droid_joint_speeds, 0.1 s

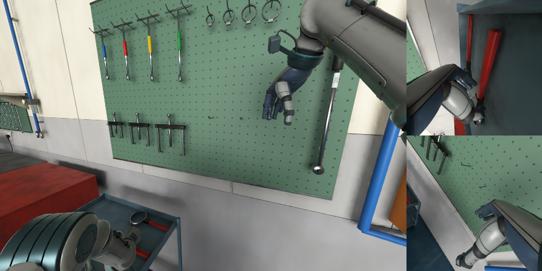R joints 156 7 30 22 13 -124 47, 527 -208 1427, 0 0 -100, 100 0 0, 93, tips 15 -10 122, 21 103 119, 4 105 123, -13 105 119, -28 102 98. L joints 123 5 -7 94 11 36 -76, 665 359 821, 31 67 -67, -93 37 -5, 50, tips 15 -15 122, 21 -80 123, 4 -80 123, -12 -80 120, -28 -82 106. Torso joints 750. Camera 143 -1 1460, 98 -1 -21, -1 -100 0

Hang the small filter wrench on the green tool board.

[-0.01, 0.00, 0.00, -0.01, 0.00, -0.01, 0.00, 0.00, 0.000, 0.000, 0.000, 0.000, 0.000, 0.000, 0.000, 0.000, 0.000, 0.000, 0.000, 0.000, 0.000, 0.000, 0.000, -0.07, 0.01, 0.01, -0.04, -0.02, 0.03, 0.01, 0.47, 0.000, 0.000, 0.000, 0.000, 0.000, 0.000, 0.000, 0.000, 0.000, 0.000, 0.000, 0.000, 0.000, 0.000, 0.000, 0.000]
